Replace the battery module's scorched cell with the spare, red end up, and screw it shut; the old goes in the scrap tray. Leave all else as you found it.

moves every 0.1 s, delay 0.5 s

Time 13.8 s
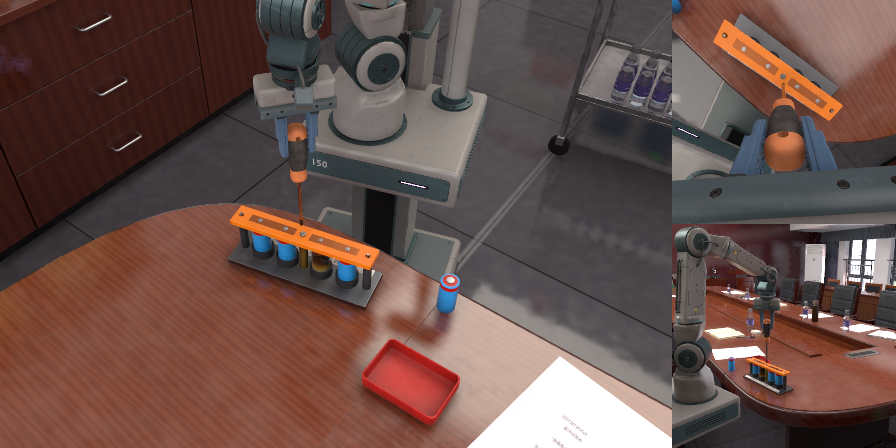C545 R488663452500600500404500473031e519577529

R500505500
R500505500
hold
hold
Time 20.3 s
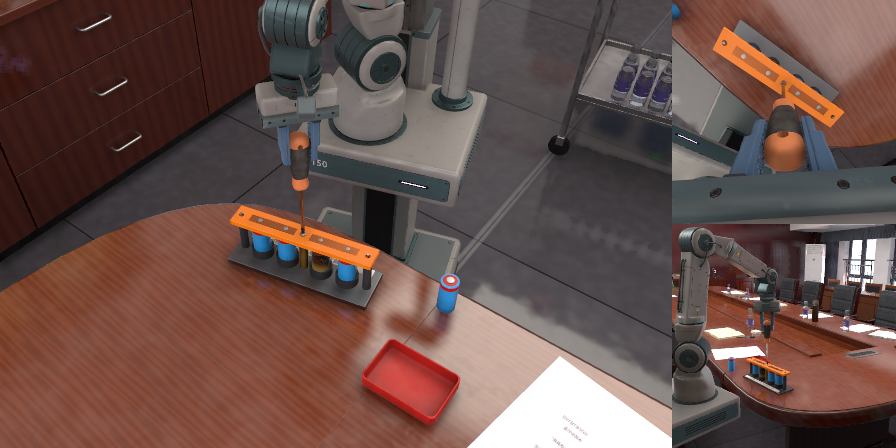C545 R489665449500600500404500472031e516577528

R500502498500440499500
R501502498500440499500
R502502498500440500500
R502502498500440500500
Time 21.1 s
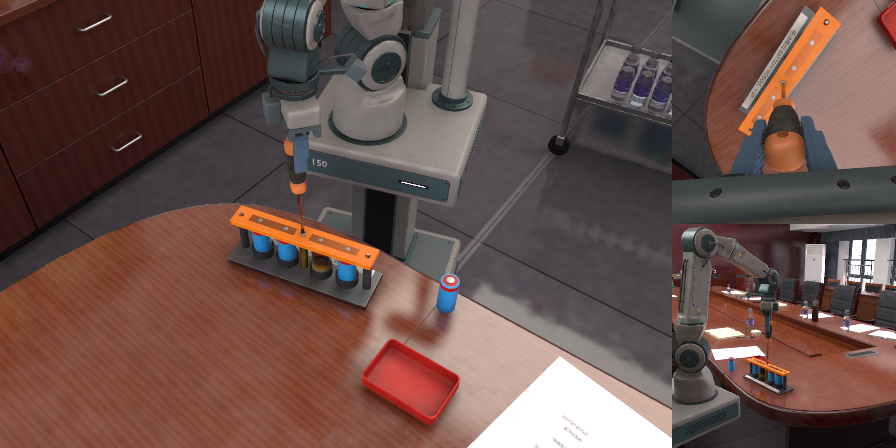C545 R488666448500600500537500407031e514577527

R502502501501437499500
R502502501501440500500
R501502502500440500500
R500502502500440499500
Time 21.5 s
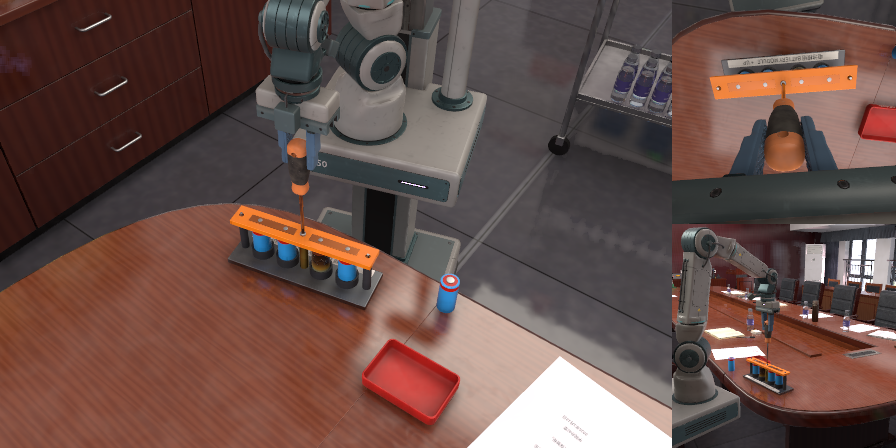C545 R489666448500600500594500466031e514577527

R500502502501440499500
R500502502501440500500
R500502502501440500500
R499502502501444500500
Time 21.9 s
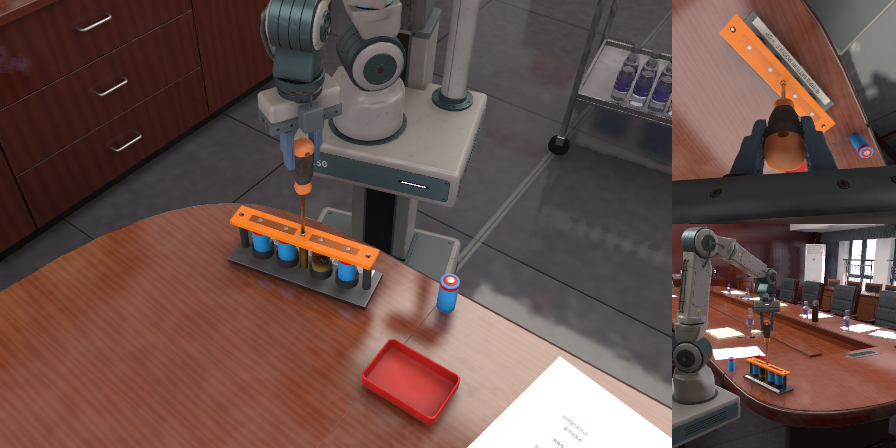C545 R490666448500600500583500555031e514577527

R499502501500464500500
hold
hold
hold
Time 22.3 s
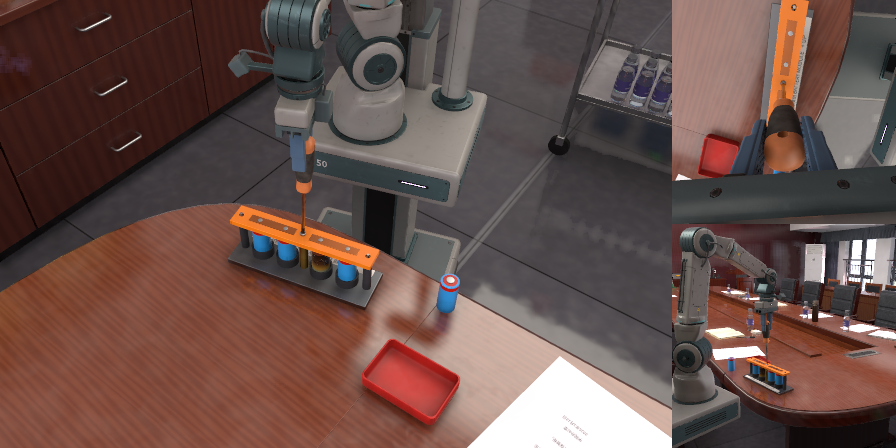C545 R490665449500600500509500600031e515577528

R500498500
R500494499500503500500
R499494497500524500500
R499498496500547500500
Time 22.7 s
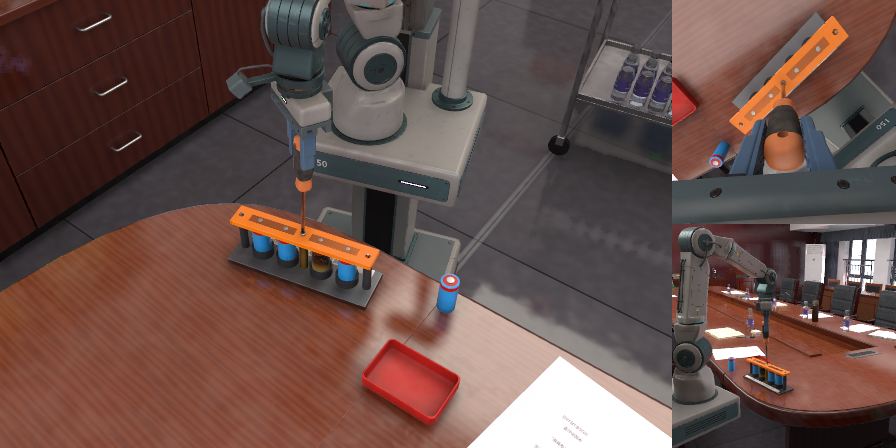C545 R490665449500600500457500590031e516577528

R499500495500557500500
R500500496500559500500
R500500497499559500500
R500500498499559500500
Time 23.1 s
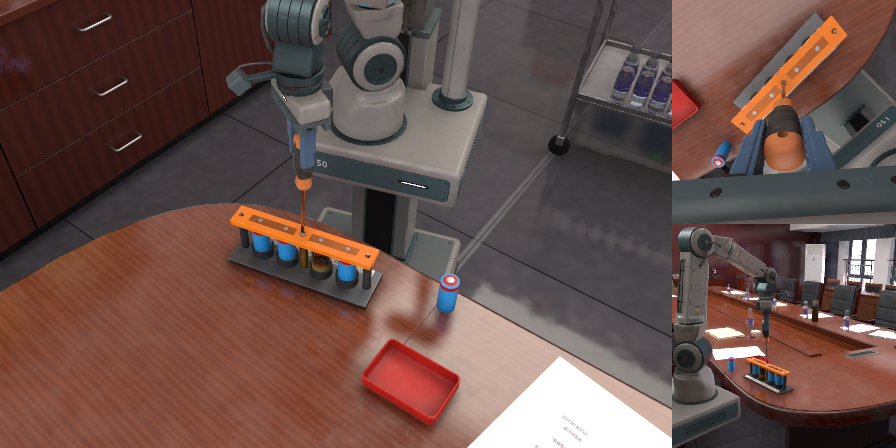C545 R490664449500600500463500593031e517577528

R500499498500559500500
R499499498500560500500
R498500499500560500500
R498500500500559500500
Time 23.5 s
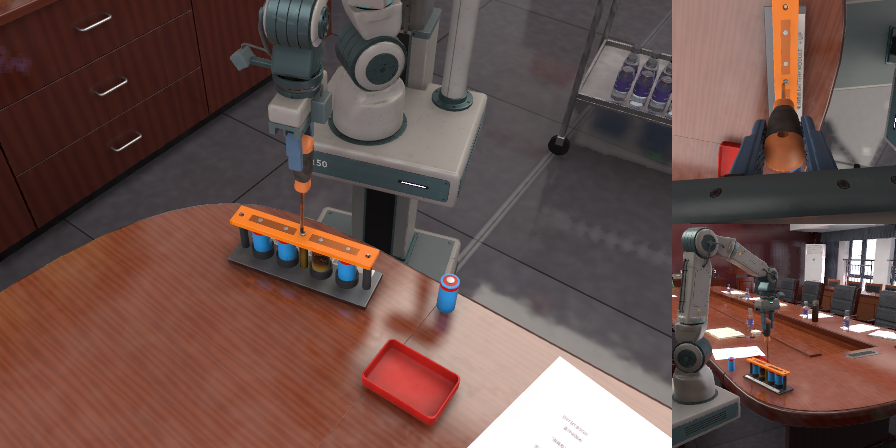C545 R489664447500600500545500589031e514577527

R498500499499559500500
R498500499499559501500
R499500501500559500500
R499500501500559500500
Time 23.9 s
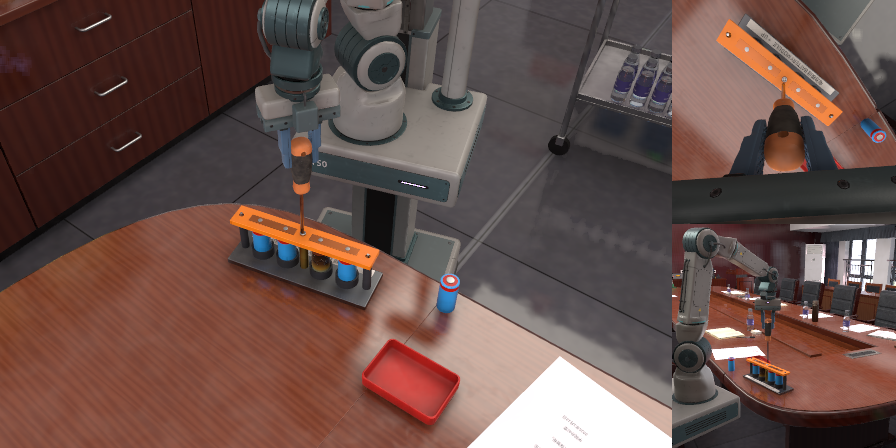C545 R489664446500600500598500521031e513577526

R499499502499560500500
R499499503499560500500
R500500505500559500500
R501500506500559500500
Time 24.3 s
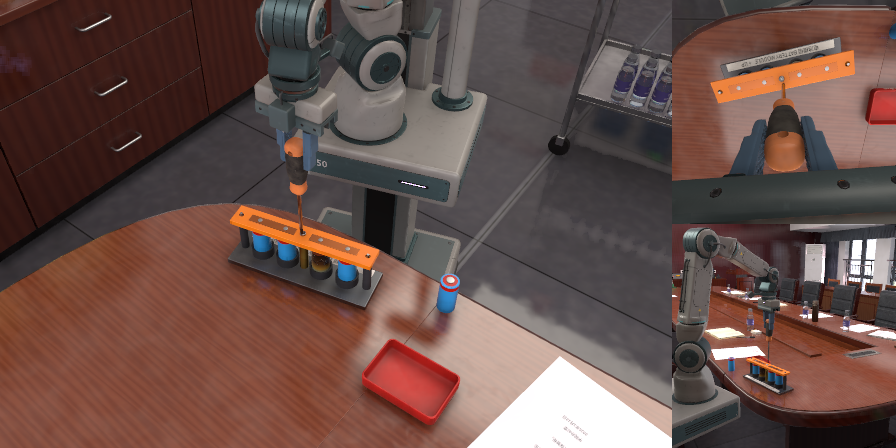C545 R488664446500600500578500437031e513577526

R501499505499559501500
R501499503499559501500
R500500501500559500500
R500500501500556500500
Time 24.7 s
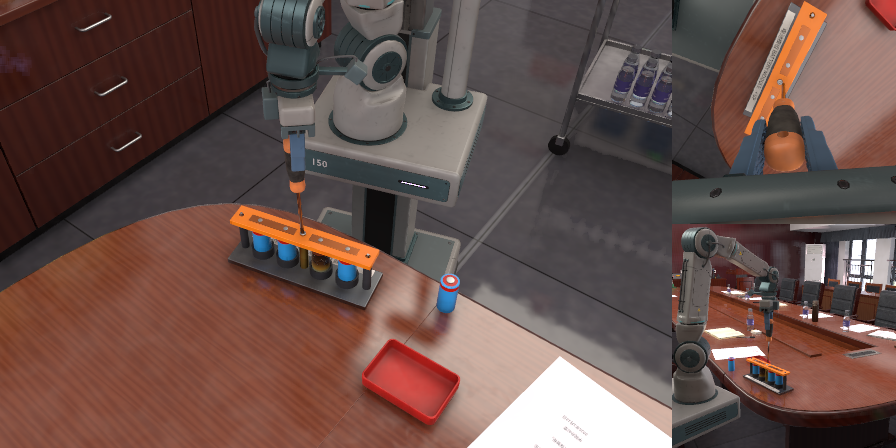C545 R488664447500600500500500400031e514577527

R501500501500535500500
hold
R500504500500502500500
R500507500500496500500
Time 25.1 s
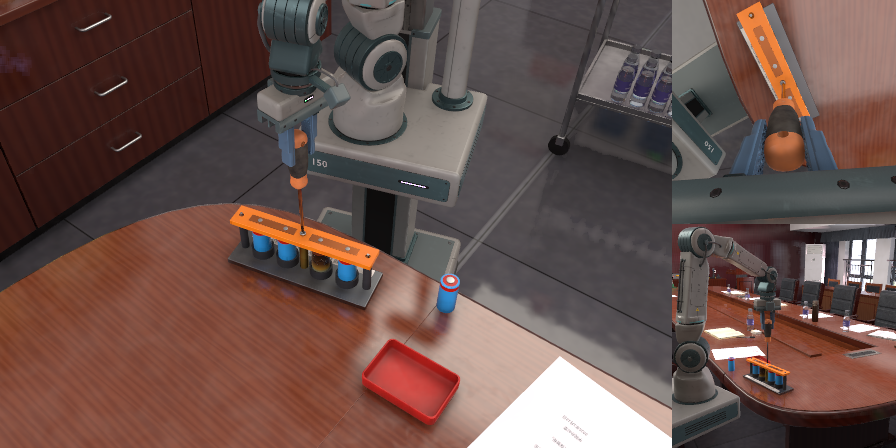C545 R488664449500600500422499437031e516577528

R499506499500475500500
R499503499500453500500
R499502498500443500500
R499502498500441500500
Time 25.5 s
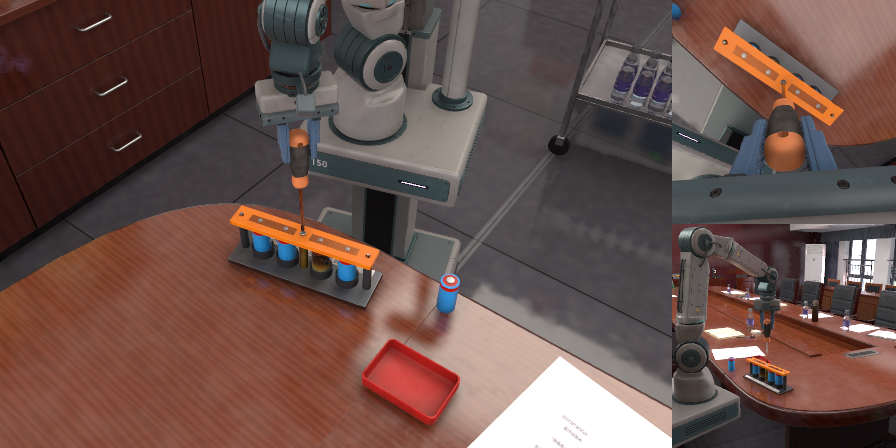C545 R488664449500600500403500474031e516577528

R499502498500440500500
R500503498500440499500
R500503498500440500500
R501503498500440500500
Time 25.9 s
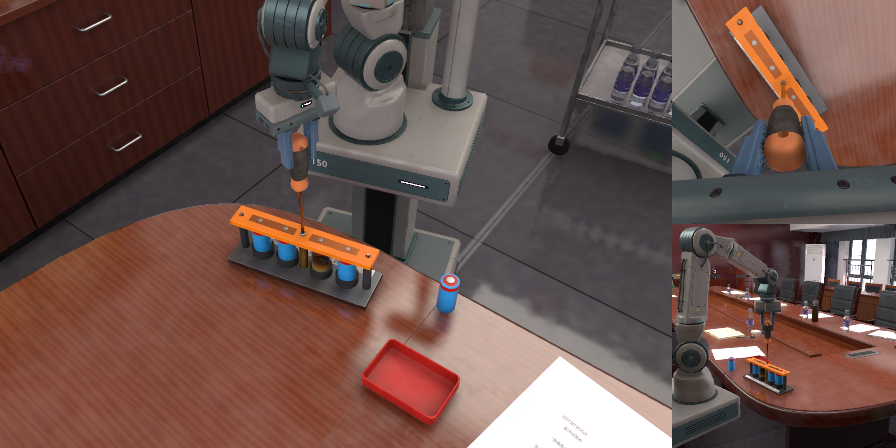C545 R488665449500600500425500434031e515577527

R501503498500440500500e495501500
R502503498500439499500
R501503499500433499500
R502503499500437499500
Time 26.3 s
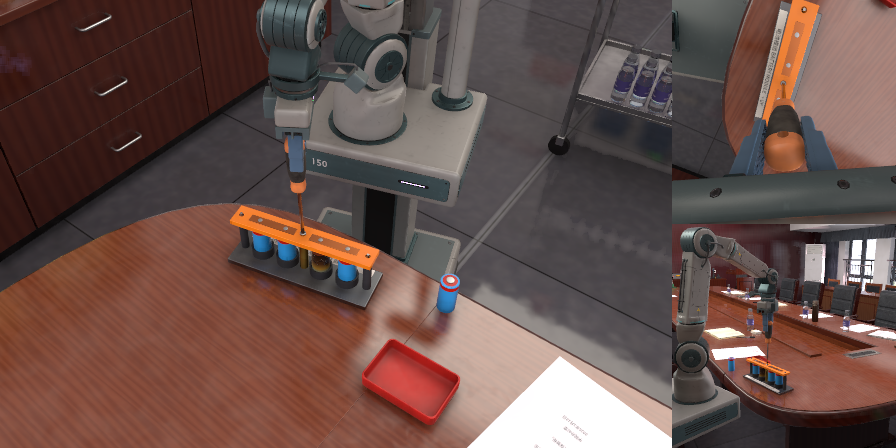C545 R488665448500600500504500400031e515577527

R502503500500440500500
R502503500500440499500
R502503501501440499500
R502503501501440499500
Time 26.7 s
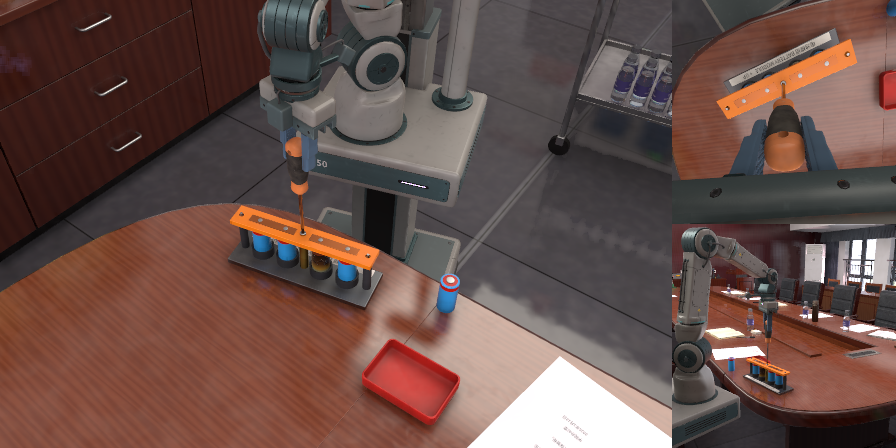C545 R489665448500600500580500440031e514577527

R501503502500440499500
R501503502500440499500
R500503502501440500500
R500503502501440500500
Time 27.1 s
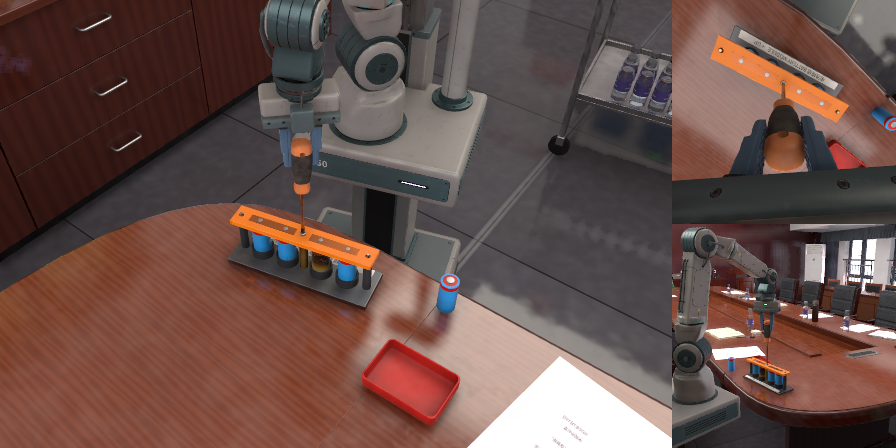C545 R489665448500600500597500525031e514577527

R499503502501440500500
R499503502501444500500
R499503501501464500500
hold
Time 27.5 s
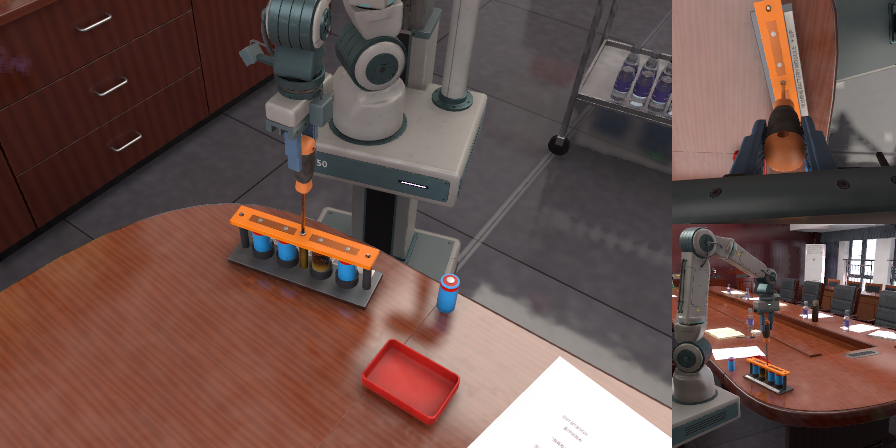C545 R490665449500600500541500591031e515577528

R499503501500497500500
hold
hold
R500499500
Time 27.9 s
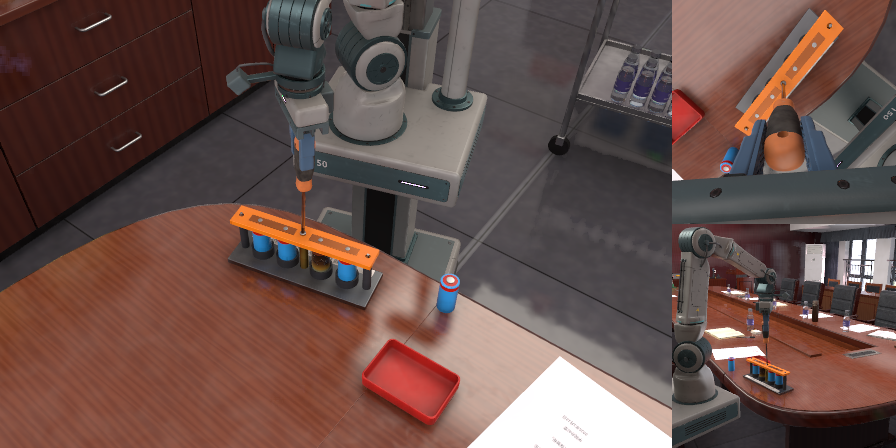C545 R490665449500600500461500592031e516577528

R500495500500504500500
R500494499500525500500
R501497499500547500500
R501500498500557500500
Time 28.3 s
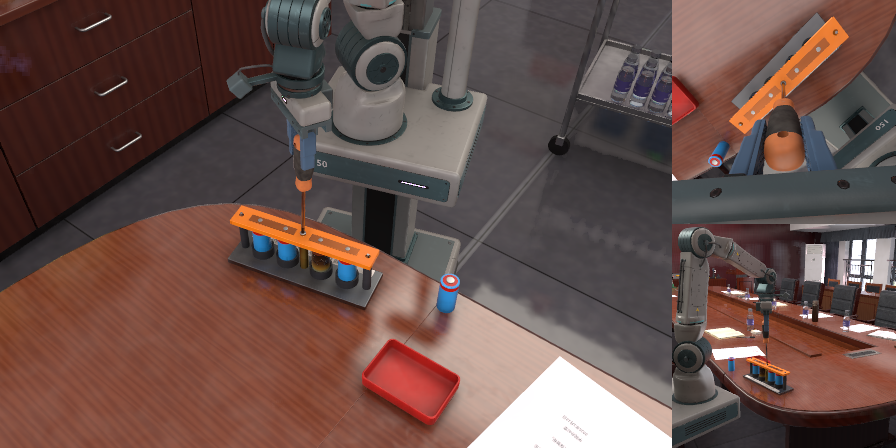C545 R490665449500600500456500590031e516577528

R500500498500559500500
R500499498499559500500
R499500498499559500500
R499500499500559500500
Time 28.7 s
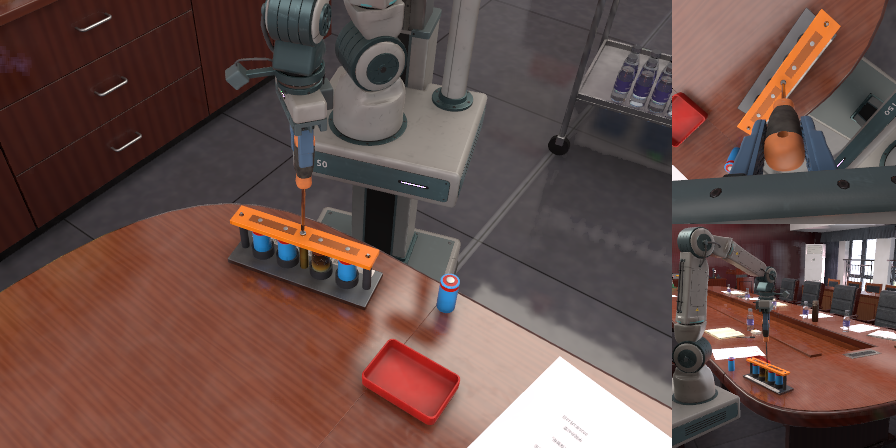C545 R490664449500600500481500598031e517577528

R499500499500560500500
R499500499500560500500
R499500499500559500500
R498500499500559500500
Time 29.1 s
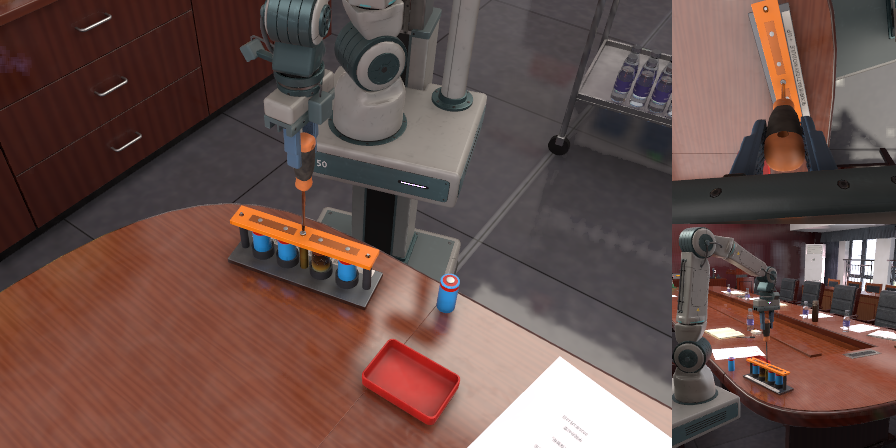C545 R490664448500600500563500577031e516577528

R498499500499559501500
R499499501499559501500
R499500501499559500500
R498500501500560500500
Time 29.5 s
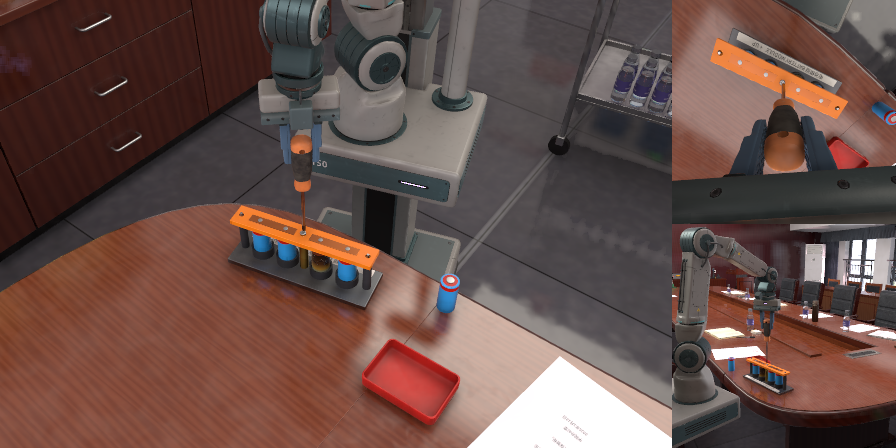C545 R490664448501600500600499499031e515577527

R498500501500560500500
R499500501499559500500
R500500502499559500500
R500499502499559500500
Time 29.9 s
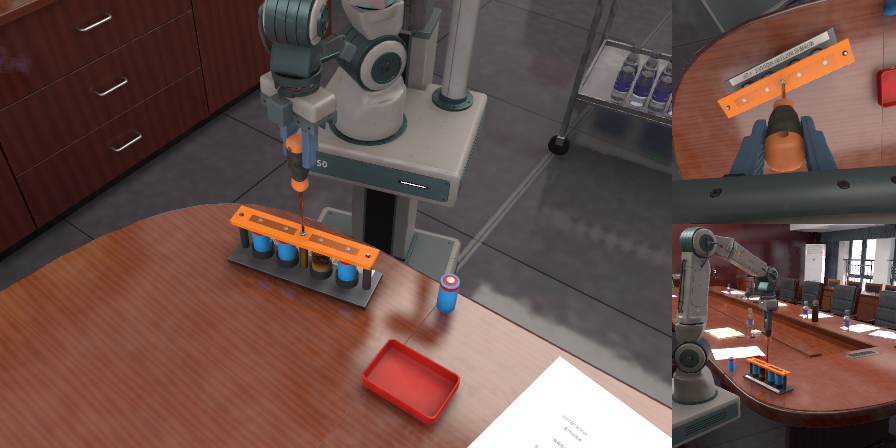C545 R489664448500600500562500422031e515577527

R501499502500559500500
R501500502500559500500
R500500501500556501500
R500500501500535501500
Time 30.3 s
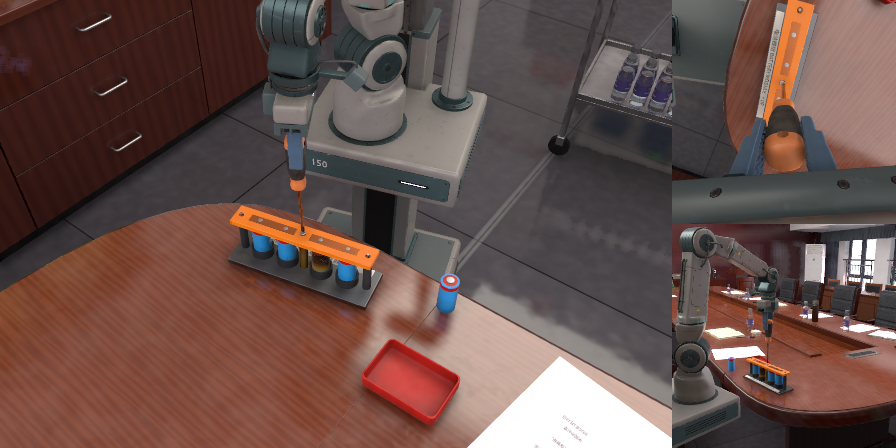C545 R488664448500600500478500402031e515577527

R501500500500512500500
R501504500
R500507500500496500500
R499506500500475500500
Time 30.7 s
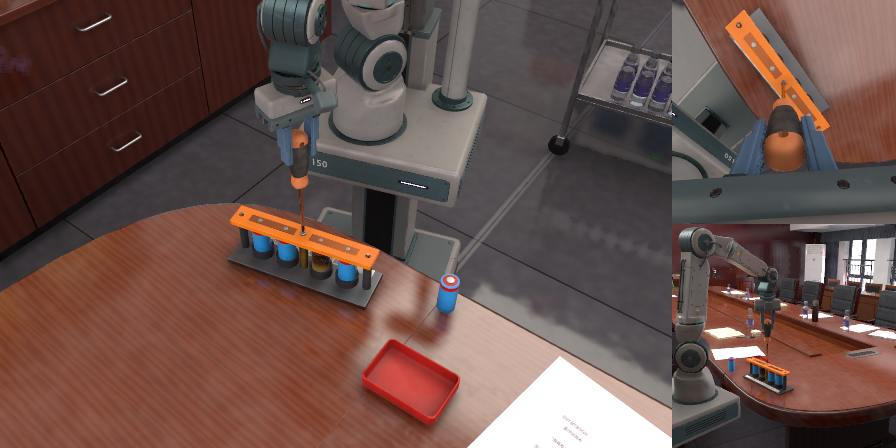C545 R488664449500600500411500455031e516577528

R499503499500453500500
R499503498500443500500
R499503498500440500500
R499503498500440499500
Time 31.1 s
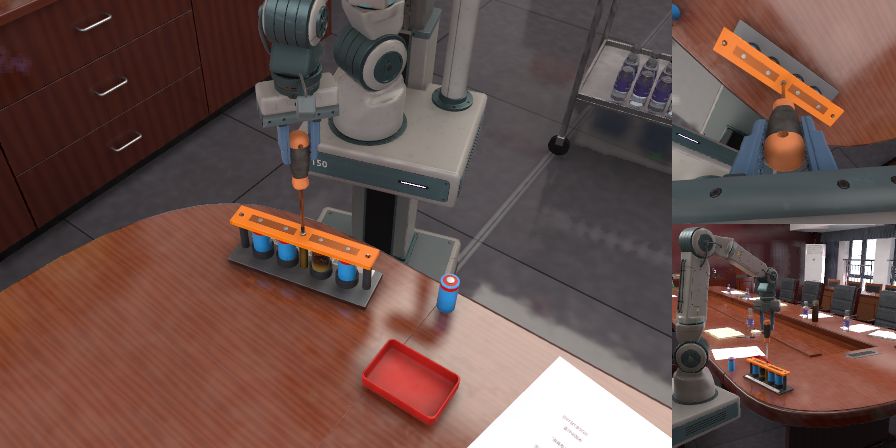C545 R489665449500600500403500474031e516577528

R500503497500440499500e494501500
R501503497500440500500
R501503498500434499500
R501503498500436499500
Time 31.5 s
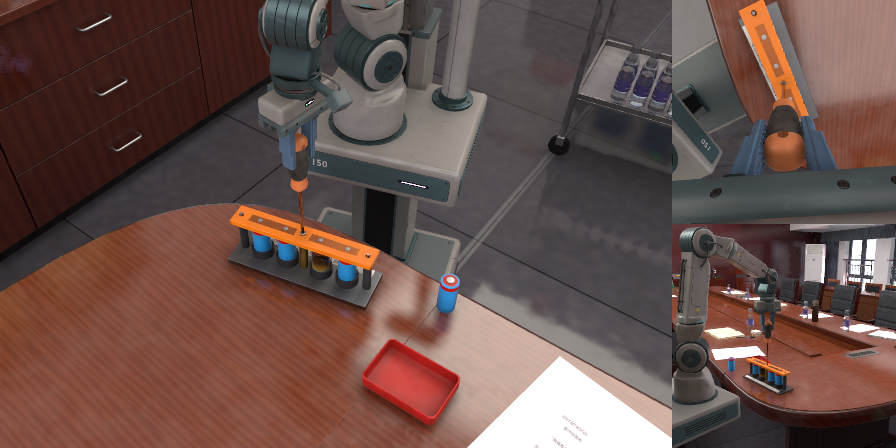C545 R488665449500600500441500419031e515577527

R502503499500440499500
R502503499500440499500
R502503499500440499500
R502503500500440499500
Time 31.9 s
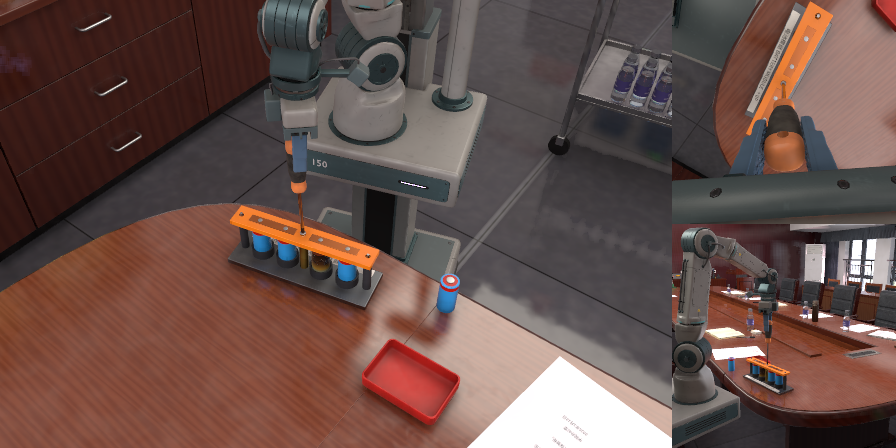C545 R488665448500600500526500403031e514577527

R502503500500440499500
R502503501500440499500
R501503501501440499500
R501503501501440499500
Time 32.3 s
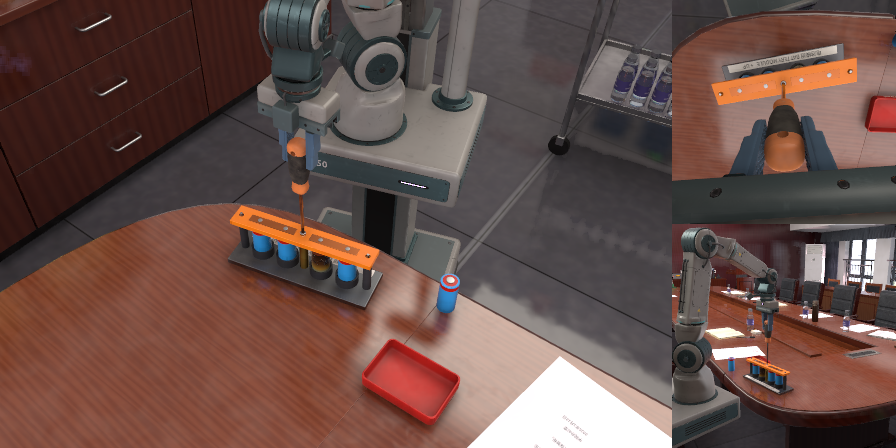C545 R489665448499600500592501460031e514577527

R501503502501440499500
R500503502500440499500
R500503502501440499500
R500503502501440500500
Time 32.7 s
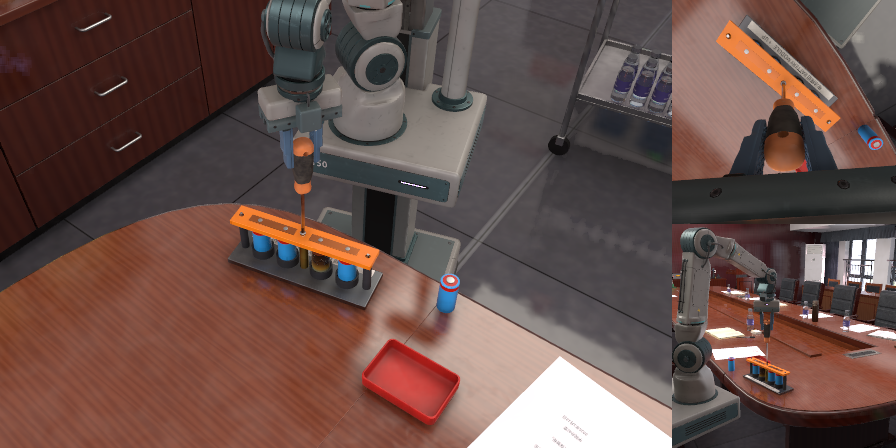C545 R490665448500600500589500546031e514577527

R499503502501444500500
R499503502500464500500
hold
R500504500500497500500
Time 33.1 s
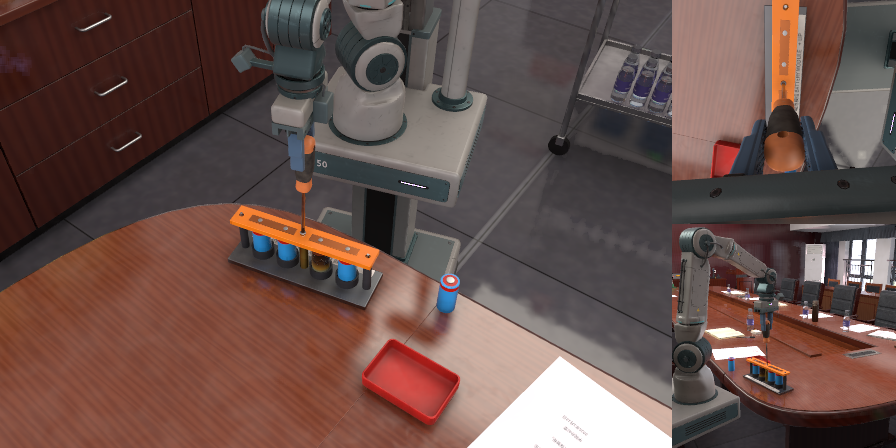C545 R490665449500600500520500598031e515577528

hold
R499503500
R499499500
R499495500500504500500
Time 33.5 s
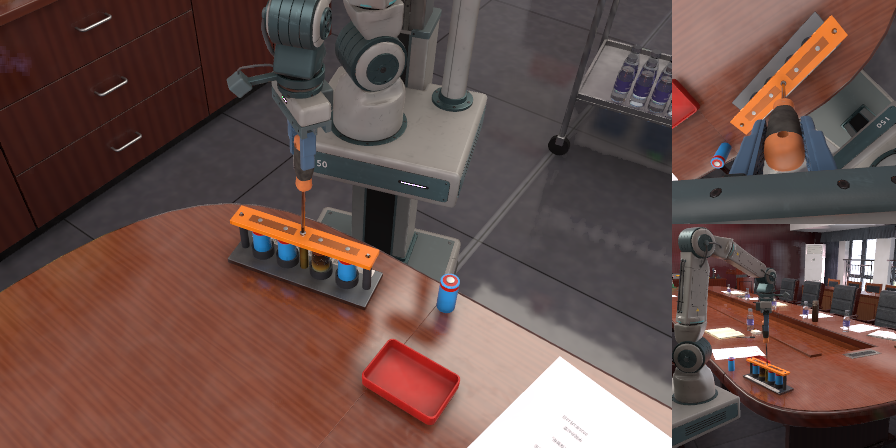C545 R490665449500600500457500590031e516577528

R500494500500525500500
R501497499500547500500
R501499498500557500500
R500500498499559500500
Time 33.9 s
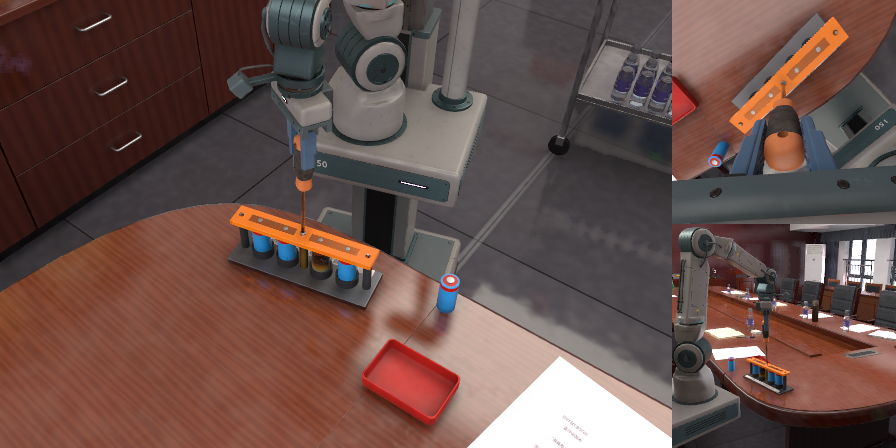C545 R490665449500600500456500590031e516577528

R500500498499559501500
R500500499500559500500
R499500498500559500500
R499500499500560500500
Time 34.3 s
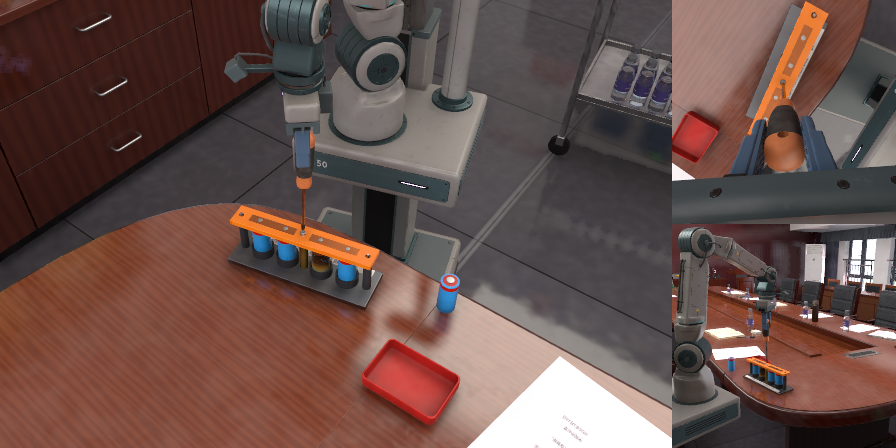C545 R490664449500600501502499600031e516577528

R499500499499560500500
R499500499499559500500
R498499500500559500500
R498499500500559500500
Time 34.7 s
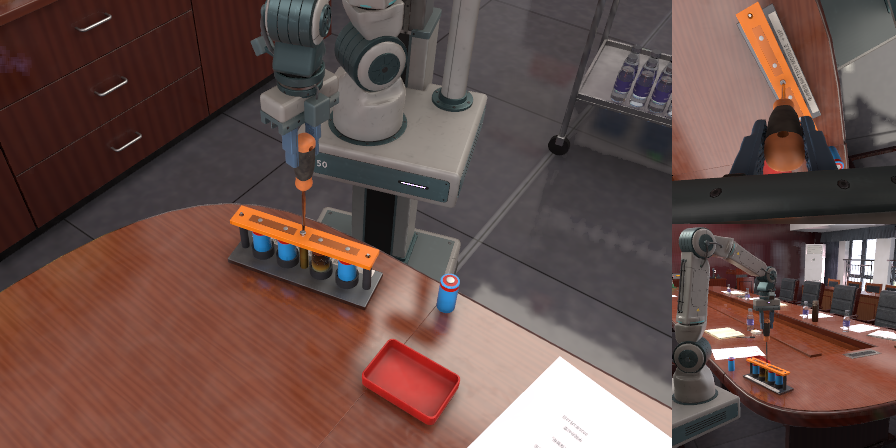C545 R490664448500600500579499561031e516577528

R498500500499559500500
R499500501499559500500
R499500501500560500500
R499500501500560500500
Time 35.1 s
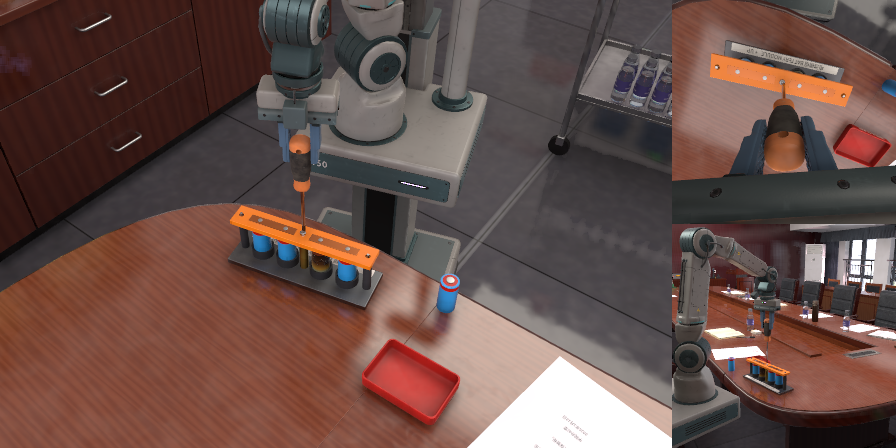C545 R489664448500600500597499477031e515577527

R499500501500559501500
R500500502499559501500
R500500502499559500500
R500499502499559500500
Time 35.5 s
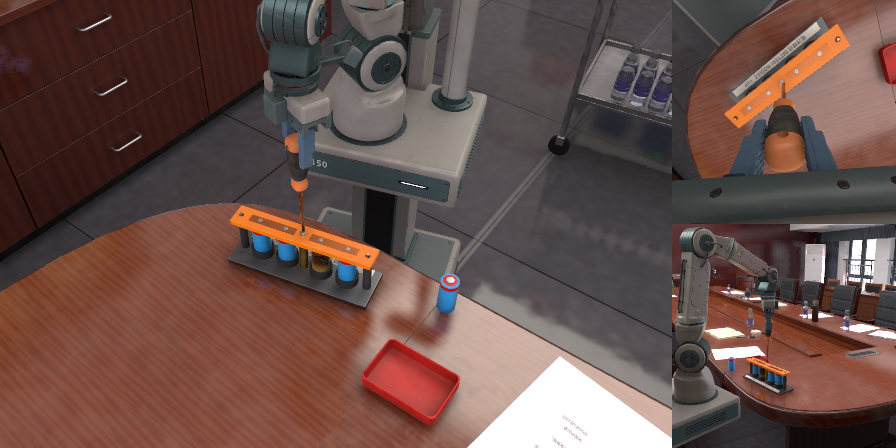C545 R489664448500600499543499410031e515577528

R500499501500559500500
R501500501500556500500
R500500501500535500500
hold
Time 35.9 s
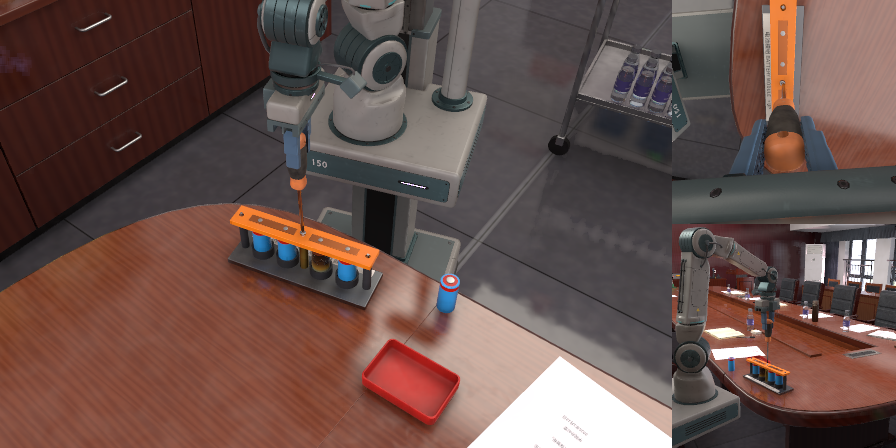C545 R488664449500600500457499410031e516577528

R500504500500502500500
R500508500500496500500
R500506499500475500500
R499504499500453500500
